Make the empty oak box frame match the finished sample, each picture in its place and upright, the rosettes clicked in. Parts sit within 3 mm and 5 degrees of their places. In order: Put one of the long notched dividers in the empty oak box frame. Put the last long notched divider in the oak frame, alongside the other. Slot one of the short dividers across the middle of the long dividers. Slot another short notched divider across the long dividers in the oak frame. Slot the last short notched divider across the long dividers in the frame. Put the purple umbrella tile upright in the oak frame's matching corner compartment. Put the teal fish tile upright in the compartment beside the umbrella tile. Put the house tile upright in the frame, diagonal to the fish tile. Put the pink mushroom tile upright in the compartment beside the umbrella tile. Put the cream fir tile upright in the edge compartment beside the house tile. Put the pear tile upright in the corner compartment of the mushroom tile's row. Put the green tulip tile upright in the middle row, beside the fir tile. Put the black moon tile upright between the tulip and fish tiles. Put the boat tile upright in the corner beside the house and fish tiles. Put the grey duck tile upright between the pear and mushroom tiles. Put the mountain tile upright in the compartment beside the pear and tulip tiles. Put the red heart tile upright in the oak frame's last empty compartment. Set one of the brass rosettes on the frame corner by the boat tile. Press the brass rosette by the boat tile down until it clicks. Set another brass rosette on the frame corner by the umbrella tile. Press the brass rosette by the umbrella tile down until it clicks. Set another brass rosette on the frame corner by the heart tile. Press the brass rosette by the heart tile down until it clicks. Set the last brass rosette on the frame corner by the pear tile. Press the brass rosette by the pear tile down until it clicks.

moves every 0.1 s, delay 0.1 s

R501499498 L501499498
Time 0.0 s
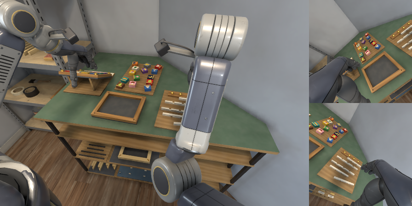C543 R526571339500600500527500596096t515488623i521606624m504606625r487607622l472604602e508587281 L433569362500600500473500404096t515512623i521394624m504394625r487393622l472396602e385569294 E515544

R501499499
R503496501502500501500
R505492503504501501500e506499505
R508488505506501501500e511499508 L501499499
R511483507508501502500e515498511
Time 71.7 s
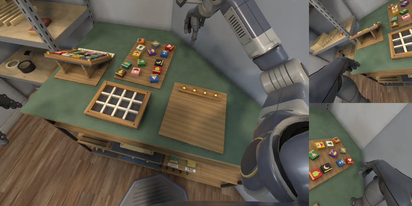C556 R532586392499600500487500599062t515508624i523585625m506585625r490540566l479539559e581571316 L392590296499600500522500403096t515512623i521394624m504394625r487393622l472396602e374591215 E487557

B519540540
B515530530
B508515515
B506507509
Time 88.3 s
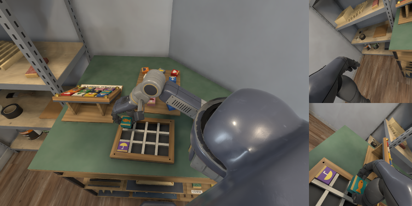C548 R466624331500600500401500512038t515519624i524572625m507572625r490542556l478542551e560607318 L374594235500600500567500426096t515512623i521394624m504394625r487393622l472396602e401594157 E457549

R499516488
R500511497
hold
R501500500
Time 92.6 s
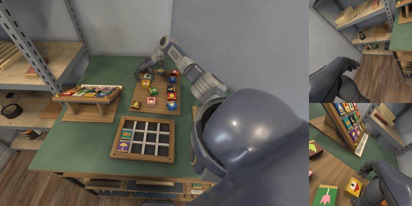C548 R483632409500600500401500511056t515511624i524582625m507583625r490540566l479539559e543585341 L374594235500600500567500426096t515512623i521394624m504394625r487393622l472396602e401594157 E457549

hold
hold
R501507499t500505500i500495500m500495500
R501514498
R500512498t500505500i500495500m500495500
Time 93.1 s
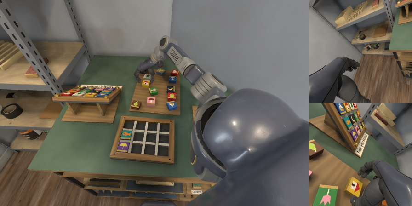C548 R483633409500600500401500512054t515512624i524581625m507582625r490540566l479539559e543586341 L374594235500600500567500426096t515512623i521394624m504394625r487393622l472396602e401594157 E457549

R500507499t500504500i500495500m500495500
Rt500504500i500495500m500495500
Ri500495500m500495500
Rt500504500i500495500m500495500
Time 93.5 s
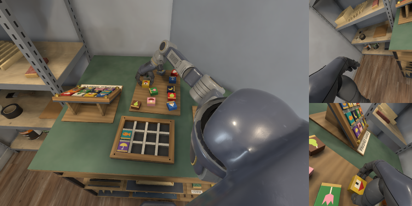C548 R483637409500600500401500512042t515518624i524574625m507575625r490540566l479539559e542587340 L374594235500600500567500426096t515512623i521394624m504394625r487393622l472396602e401594157 E457549

Rt500499500i500499500m500495500
Rt500504499i500498499m499499499
Rt500509499i499497499m499498499r500500498l500501498
Rt501514498i499495499m500497498r500500497l501500497
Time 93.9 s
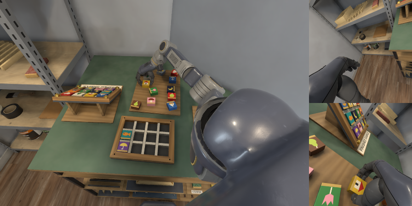C548 R483637409500600500401500512040t515517624i524572625m507571626r490540566l479539559e542587340 L374594235500600500567500426096t515512623i521394624m504394625r487393622l472396602e401594157 E457549

Rt501512498m500495498l501500497
Rt501512498i499493499m500494498r500500497l501500497
R501498499r500500497
R501489499m500494499l500500498
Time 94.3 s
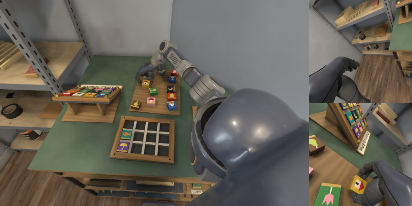C548 R483637409500600500401500512038t515520624i524572625m506572625r490540563l479539556e542587340 L374594235500600500567500426096t515512623i521394624m504394625r487393622l472396602e401594157 E457549

R499478497t500511498r500500497l500500498
R493469487e511493500
R485466474i500493499r500501497l500501498e516497496
R477476459e516506492
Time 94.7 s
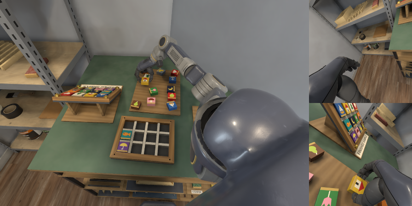C548 R482629407500600500401500512038t515519624i523572625m506572625r490540559l479539554e545585340 L374594235500600500567500426096t515512623i521394624m504394625r487393622l472396602e401594157 E457549

R473491447e514516487
R475499441t501512498r500501499l500501499e513520485
R480500439500499501500e513520484
R490500436e515519481
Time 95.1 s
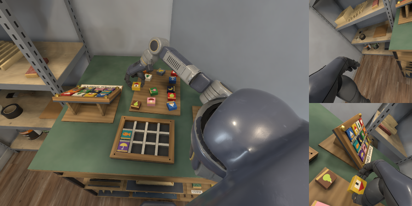C548 R471623386500600500401500512037t515519624i524571626m507572625r490541557l479540552e552591335 L374594235500600500567500426096t515512623i521394624m504394625r487393622l472396602e401594157 E457549

R500499435r499501499l500501499e518518478
R512499437
R522500440499499500500
R526503446
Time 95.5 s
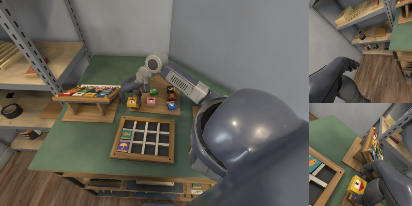C548 R470623358500600501401500511037t515519624i524571626m507572625r490542556l478542551e560600324 L374594235500600500567500426096t515512623i521394624m504394625r487393622l472396602e401594157 E457549

R524507453e520517462
R515513471
R506517488
R502512497
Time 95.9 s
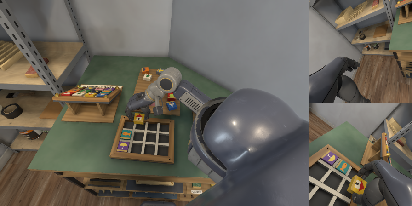C548 R479626339499600501401499511037t515519624i524571626m507572625r490542556l478542551e568608308 L374594235500600500567500426096t515512623i521394624m504394625r487393622l472396602e400594158 E457549

R501504500
hold
hold
hold
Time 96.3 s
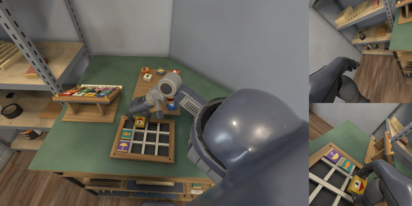C548 R479629338500600500401500510037t515519624i524571626m507572625r490542556l478542551e568610306 L374594235500600500567500426096t515512623i521394624m504394625r487393622l472396602e400593157 E457549

hold
R501500500
R502500500
R502500500t502512498r500501500
hold
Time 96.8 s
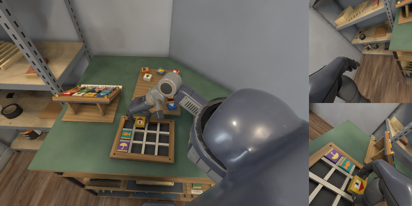C548 R480629338500600500401500510037t515519624i524571626m507572625r490542556l478542551e568610306 L374594235500600500567500426096t515512623i521394624m504394625r487393622l472396602e401594157 E457549

hold
R500503499499501500500
R500507498498501500500
R500508499
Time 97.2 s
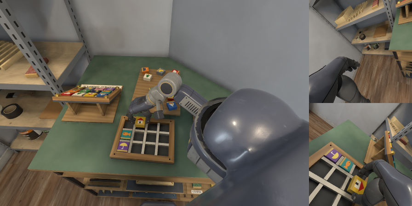C548 R480630338500600499401500511037t516519624i524572626m507572625r490543556l478542551e568610306 L374594235500600500567500426096t515512623i521394624m504394625r487393622l472396602e400594157 E457549

R501507499
R501507499
R501507500
R500505500
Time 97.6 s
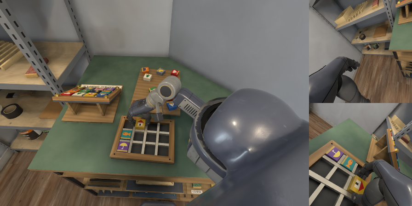C548 R480634338500600498401500511037t516519624i524572626m507572625r490543556l478542551e568611303 L374594235500600500567500426096t515512623i521394624m504394625r487393622l472396602e400594157 E457549

hold
R501500499
hold
Rt501509499i499495499m500496499
R501499499t500503500i500498500m500499500
R501498499t500499500i500501500m500501500
